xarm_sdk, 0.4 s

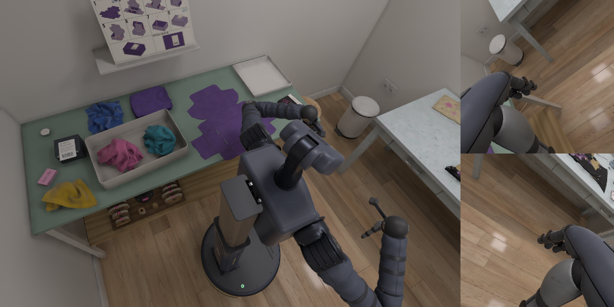R 409 -244 997, -17 0 -99, 99 0 -17, 96, tips 15 -12 123, 21 106 124, 4 106 125, -13 107 122, -28 104 102. L 410 245 996, -17 0 -99, -99 0 17, 96, tips 15 12 123, 21 -106 124, 4 -106 125, -13 -107 122, -28 -104 102. Base. Camera -295 -231 2001, 26 46 -85, 91 -40 6
right.set_servo_cartesian([408.9, -244.4, 997.1, -170.1, 0.0, 90.0])
right.set_gripper_position(850)
right.move_thumb(14.9, -12.1, 123.1)
right.move_index(21.1, 105.7, 124.2)
right.move_middle(4.0, 106.3, 125.3)
right.move_ring(-12.5, 106.7, 121.6)
right.move_little(-28.1, 104.4, 102.2)
left.set_servo_cartesian([409.6, 245.0, 996.4, 170.2, -0.1, -90.1])
left.set_gripper_position(850)
left.move_thumb(15.1, 12.0, 123.1)
left.move_index(21.1, -105.6, 124.2)
left.move_middle(4.0, -106.2, 125.3)
left.move_ring(-12.6, -106.9, 121.5)
left.move_little(-28.2, -104.4, 102.2)
base.move(0.0, 0.0, 0.0)

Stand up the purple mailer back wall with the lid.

right.set_servo_cartesian([410.3, -244.5, 996.5, -169.9, 0.0, 90.0])
left.set_servo_cartesian([411.2, 245.0, 995.8, 170.1, -0.1, -90.1])
base.move(113.9, -0.1, -0.1)
